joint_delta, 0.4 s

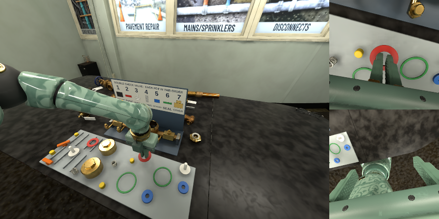R joints 161 61 -95 116 -111 156 -168, 339 -285 408, 0 -1 -100, -25 -97 0, 110. L joints 123 26 -123 108 119 -73 82, 489 119 63, 0 1 -100, -22 -98 -1, 7. Torso joints 202. Base. Head 6 36. Camera 216 9 500, 80 8 -59, 10 -100 0

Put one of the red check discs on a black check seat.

R499499500500500499501500 L562524530431634400422503 B500500500
